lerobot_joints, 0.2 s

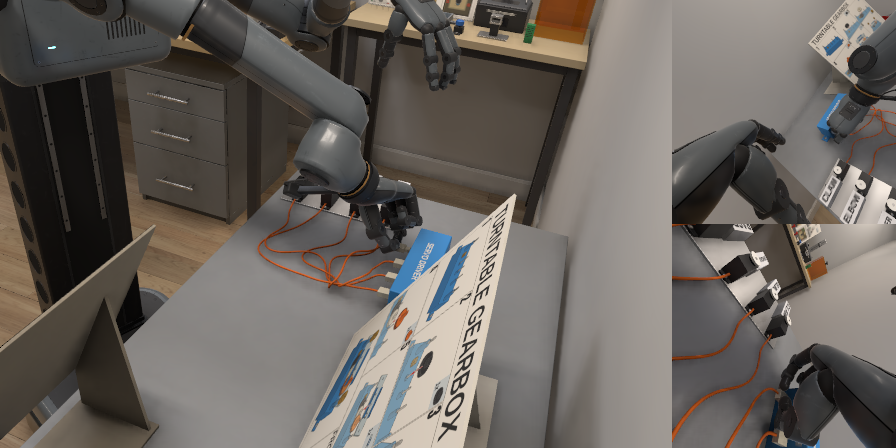R joints 107 -2 -129 48 -161 -19 -107, 628 209 31, 47 13 -87, -20 98 4, 0, tips 17 35 108, 25 58 110, 6 45 63, -14 43 56. L joints 8 57 14 133 56 -97 30, 492 355 245, 0 0 -100, -100 0 0, 96, tips 17 13 122, 29 -106 123, 6 -107 125, -18 -107 121. Torso joints 617. Base. Camera 1064 -432 564, -56 62 -55, 71 70 8
{"right_j1.pos": 106.9, "right_j2.pos": -2.1, "right_j3.pos": -129.4, "right_j4.pos": 48.1, "right_j5.pos": -161.3, "right_j6.pos": -19.4, "right_j7.pos": -106.9, "right_grip.pos": 0, "right_thumb_x.pos": 16.7, "right_thumb_y.pos": 35.5, "right_thumb_z.pos": 107.8, "right_index_x.pos": 24.9, "right_index_y.pos": 58.0, "right_index_z.pos": 110.3, "right_middle_x.pos": 5.6, "right_middle_y.pos": 44.7, "right_middle_z.pos": 63.4, "right_ring_x.pos": -13.6, "right_ring_y.pos": 43.1, "right_ring_z.pos": 56.2, "left_j1.pos": 8.4, "left_j2.pos": 57.2, "left_j3.pos": 14.5, "left_j4.pos": 132.7, "left_j5.pos": 55.8, "left_j6.pos": -97.1, "left_j7.pos": 30.2, "left_grip.pos": 100, "left_thumb_x.pos": 16.9, "left_thumb_y.pos": 12.7, "left_thumb_z.pos": 121.9, "left_index_x.pos": 29.1, "left_index_y.pos": -106.0, "left_index_z.pos": 123.5, "left_middle_x.pos": 5.6, "left_middle_y.pos": -106.9, "left_middle_z.pos": 124.6, "left_ring_x.pos": -18.0, "left_ring_y.pos": -107.0, "left_ring_z.pos": 121.0, "t1.pos": 617.0, "forward.pos": 0.0, "left.pos": 0.0, "turn_left.pos": 0.0}

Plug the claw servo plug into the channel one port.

{"right_j1.pos": 105.2, "right_j2.pos": -2.3, "right_j3.pos": -128.4, "right_j4.pos": 45.1, "right_j5.pos": -163.4, "right_j6.pos": -21.9, "right_j7.pos": -106.3, "right_grip.pos": 0, "right_thumb_x.pos": 22.2, "right_thumb_y.pos": 56.3, "right_thumb_z.pos": 94.2, "right_index_x.pos": 23.9, "right_index_y.pos": 38.8, "right_index_z.pos": 96.2, "right_middle_x.pos": 5.6, "right_middle_y.pos": 44.7, "right_middle_z.pos": 63.3, "right_ring_x.pos": -13.5, "right_ring_y.pos": 43.2, "right_ring_z.pos": 56.2, "left_j1.pos": 8.2, "left_j2.pos": 57.1, "left_j3.pos": 14.7, "left_j4.pos": 132.8, "left_j5.pos": 55.8, "left_j6.pos": -97.0, "left_j7.pos": 30.1, "left_grip.pos": 100, "left_thumb_x.pos": 16.9, "left_thumb_y.pos": 12.7, "left_thumb_z.pos": 121.9, "left_index_x.pos": 29.1, "left_index_y.pos": -106.0, "left_index_z.pos": 123.5, "left_middle_x.pos": 5.6, "left_middle_y.pos": -106.9, "left_middle_z.pos": 124.6, "left_ring_x.pos": -18.0, "left_ring_y.pos": -107.0, "left_ring_z.pos": 121.0, "t1.pos": 617.4, "forward.pos": 0.0, "left.pos": 0.0, "turn_left.pos": 0.0}
